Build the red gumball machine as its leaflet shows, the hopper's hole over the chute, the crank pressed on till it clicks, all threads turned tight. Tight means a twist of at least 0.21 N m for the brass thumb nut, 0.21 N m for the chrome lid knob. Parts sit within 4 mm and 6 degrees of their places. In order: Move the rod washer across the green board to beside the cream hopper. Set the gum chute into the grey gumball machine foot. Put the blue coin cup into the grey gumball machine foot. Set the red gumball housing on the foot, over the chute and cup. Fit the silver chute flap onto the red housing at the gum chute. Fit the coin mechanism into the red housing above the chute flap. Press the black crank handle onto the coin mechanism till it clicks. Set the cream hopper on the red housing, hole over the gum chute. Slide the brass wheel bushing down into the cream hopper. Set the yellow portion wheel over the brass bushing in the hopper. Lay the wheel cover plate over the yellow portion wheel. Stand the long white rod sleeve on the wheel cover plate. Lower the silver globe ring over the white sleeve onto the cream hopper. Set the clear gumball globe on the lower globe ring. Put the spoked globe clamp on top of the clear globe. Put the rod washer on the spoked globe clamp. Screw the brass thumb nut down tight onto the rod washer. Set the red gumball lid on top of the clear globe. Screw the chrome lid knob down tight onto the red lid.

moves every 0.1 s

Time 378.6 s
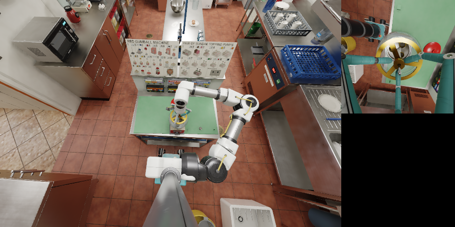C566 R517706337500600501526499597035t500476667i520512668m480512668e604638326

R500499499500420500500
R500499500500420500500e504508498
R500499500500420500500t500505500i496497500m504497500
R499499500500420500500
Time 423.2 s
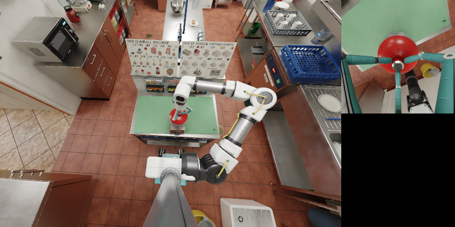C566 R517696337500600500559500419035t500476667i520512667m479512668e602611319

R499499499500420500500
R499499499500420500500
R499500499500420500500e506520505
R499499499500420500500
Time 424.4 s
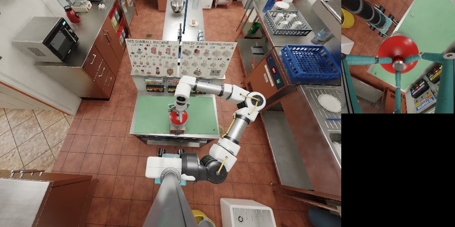C566 R517696337500600500483500598035t500476667i520512667m479512668e604628324

R498499499500420499500t500505500i496498500m504498500
R498499500500424499500m504497500e502512502
R499500499500444499500t500500499i499499499m501499499
R499499499t500502498i497498498m503498498
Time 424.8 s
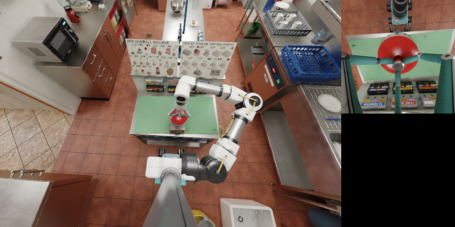C566 R517696337500600500416500554027t500480667i517511667m483509667e604631325

R499499499500487500500t500505496i494496496m506497496
Ri493495496m507497496
Rt500506498i492495496m508496496
Rm508497497
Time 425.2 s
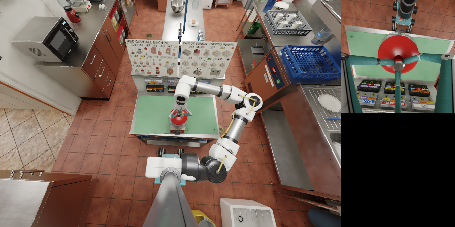C566 R517696337500600500410500544024t500483665i517510666m484508666e604632325

hold
R498499498500514500500
R498499498500537500500
R498499498500559500500e503491496
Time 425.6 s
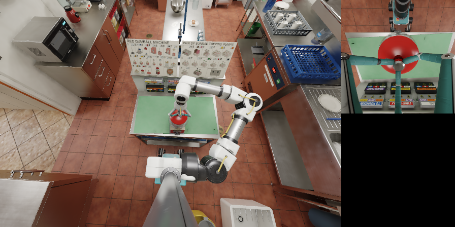C566 R517696337500600500422500562024t500483666i517510666m484509666e604631325

R498499498500572500500
R498499498501577500500
R498499498501578500500e503487494
R498499498500579500500
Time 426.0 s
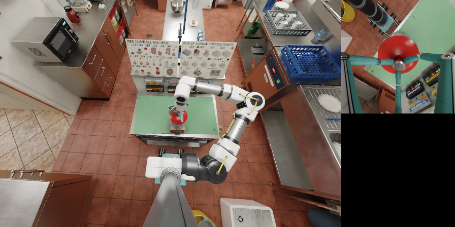C566 R517697337500600500494500600024t500483666i517510666m484509666e604628324

R498499499500579500500e503485493
R498499499500579500500
R498499499501579500500
R498499499500579500500i490497496m506496497e503486493
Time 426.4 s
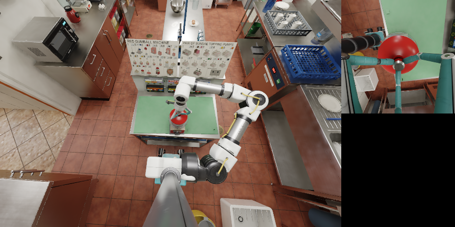C566 R517696337500600500574500568024t500483666i517510666m485509666e604623323

R498499500500579501500
R499499500500579501500
R499499499501579500500e502484492
R499499499500579500500
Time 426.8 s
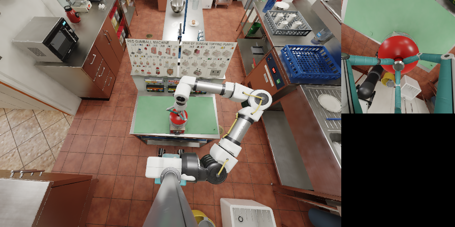C566 R517696337500600500600500497024t500483666i517510667m484509667e604618321

R499499499500579500500t500504498i492497496
R499499499500579500500e500482492
R500499499500579500500m506496497
R499499499500579500500
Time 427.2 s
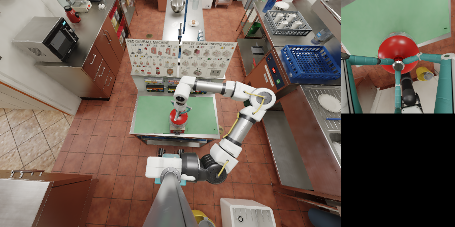C566 R517697337500600500552500415024t500482666i516510666m484508667e603612319

R500499499501579500500t500505498e498481490
R500499499501579500500
R500499499501579500500
R499499498500579500500e496478489
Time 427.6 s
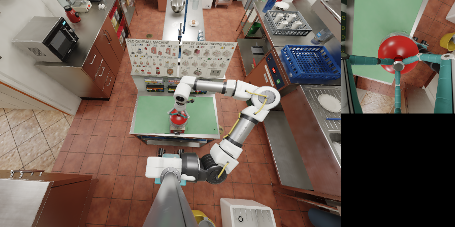C566 R517696338500600501467501406024t500483666i516510666m483508667e601605316

R500499498500579501500
R500499498500579500500
R499499498500579500500
R499499498500569500500t500502499i496498498m504498498e492480489
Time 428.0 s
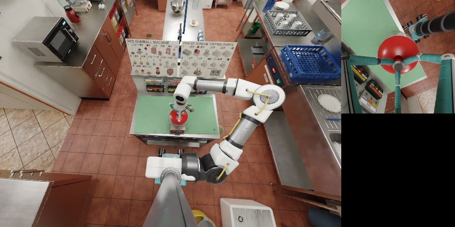C566 R517697338500600500406500465024t500483666i516511666m483509667e598598313

R499499498501551500500t500499500i500499500m501500500
R499499498501517500500i501500500m499500500
R498499498500478500500t500498500i501501500m498501500
R498499499500446500500t500498500i502502500m498501500
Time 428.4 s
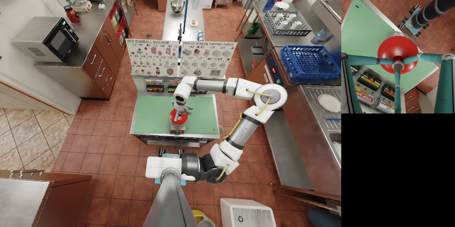C566 R517696337500600500402500479028t500480666i517511667m481509667e597595311

R498499500500429500500t500497500m498502500e513524511
R499499500500422500500
R498499499500420499500i501500500
R498499498500420499500t500499501i501500500m500501500e510523509
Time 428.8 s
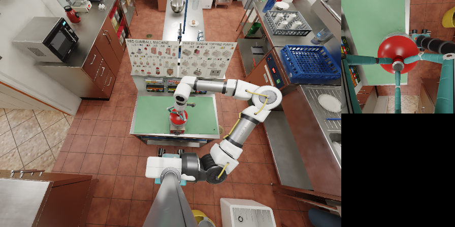C566 R517697338500600500452500412033t500478666i519512667m479511667e600603315

R498499499500420499500t500499501
R498499498500420500500t500499501i501500501
R498499498500420500500e509521506
R499499499500420500500t500499500
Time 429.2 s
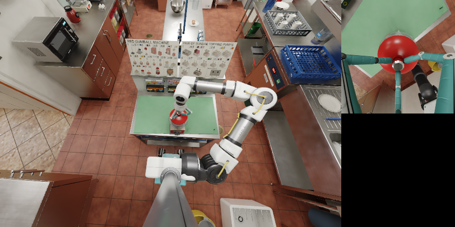C566 R517697337500600500539500408034t500477667i520512668m480512667e602610318

R499499499500420500500
R499499498500420500500e507519504
R499500499500420500500
R499499498500420499500
